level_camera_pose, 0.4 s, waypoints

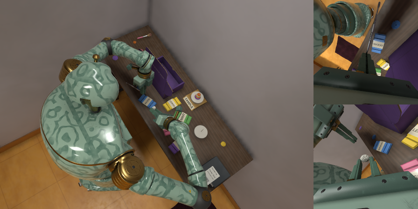R 70 1047 426, -55 49 68, 76 62 17, 23. L 9 1034 530, -2 96 -28, 65 23 72, 3. Base. Camera 1200, 7 91 40, 100 -8 0
R518762357445549568576562517023 L502758383498596472565523572003 B500500500

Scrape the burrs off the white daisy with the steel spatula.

R518762357445549568577562517017 L490749408494598483521518596000
